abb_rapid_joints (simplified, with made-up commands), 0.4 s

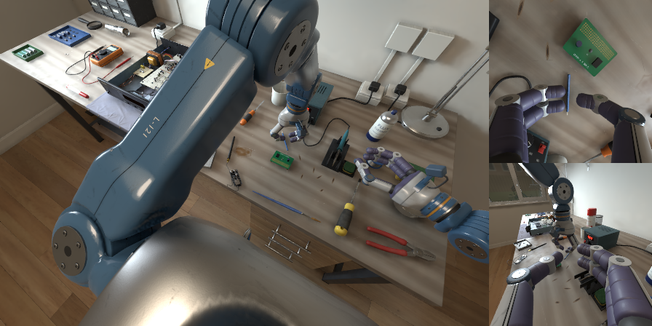R joints 138 24 125 -86 62 98, 517 -83 180, 41 89 -17, 91 -42 0, 21, tips 0 -20 145, 12 18 147, -12 18 147. L joints 129 -14 86 12 -43 -50, 586 137 36, -2 1 -100, -62 78 2, 14, tips 0 16 129, 12 -15 130, -12 -15 130. Torso joints 620. Camera 135 35 607, 44 27 -86, 52 -86 -1
T_ROB_R: MoveAbsJ [137.8,23.9,124.6,-86.1,62.1,98.3], v10, fine, tool0;
T_ROB_R: g_MoveTo 20.8;
T_ROB_R: Set_thumb [0.0,-19.9,145.5];
T_ROB_R: Set_index [11.5,18.1,146.9];
T_ROB_R: Set_middle [-11.5,18.1,146.9];
T_ROB_L: MoveAbsJ [128.6,-13.7,85.6,11.9,-42.8,-49.6], v10, fine, tool0;
T_ROB_L: g_MoveTo 14.2;
T_ROB_L: Set_thumb [0.0,16.4,129.3];
T_ROB_L: Set_index [11.5,-14.9,130.3];
T_ROB_L: Set_middle [-11.5,-14.9,130.3];
Set_torso [620.4];

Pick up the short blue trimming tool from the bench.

T_ROB_R: MoveAbsJ [137.7,23.9,124.6,-86.1,62.1,98.3], v10, fine, tool0;
T_ROB_R: g_MoveTo 21.1;
T_ROB_R: Set_thumb [0.0,-20.2,145.6];
T_ROB_R: Set_index [11.5,18.4,147.0];
T_ROB_R: Set_middle [-11.5,18.4,147.0];
T_ROB_L: MoveAbsJ [123.7,-13.5,84.0,11.7,-38.8,-48.5], v100, fine, tool0;
T_ROB_L: g_MoveTo 14.4;
T_ROB_L: Set_thumb [0.0,16.6,129.4];
T_ROB_L: Set_index [11.5,-15.0,130.2];
T_ROB_L: Set_middle [-11.5,-15.0,130.2];
